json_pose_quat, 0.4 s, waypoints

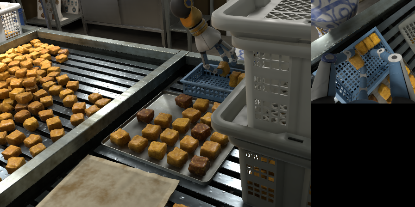R 386 -21 89, -29 47 -84, 90 44 -6, 45, tips 0 -31 147, 25 14 146, -27 16 146. Base. Camera 1372 419 590, -68 -52 -51, -56 82 -10
{"arm": {"position": [0.386, -0.021, 0.089], "rotation": [0.258, -0.513, -0.809, -0.126], "gripper": 0.045, "thumb": [0.000, -0.031, 0.147], "index": [0.025, 0.014, 0.146], "middle": [-0.027, 0.016, 0.146]}, "base": [0.000, 0.000, 0.000]}

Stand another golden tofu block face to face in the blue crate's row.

{"arm": {"position": [0.384, -0.010, 0.056], "rotation": [0.225, -0.509, -0.828, -0.066], "gripper": 0.041, "thumb": [0.000, -0.028, 0.146], "index": [0.025, 0.015, 0.145], "middle": [-0.025, 0.015, 0.146]}}
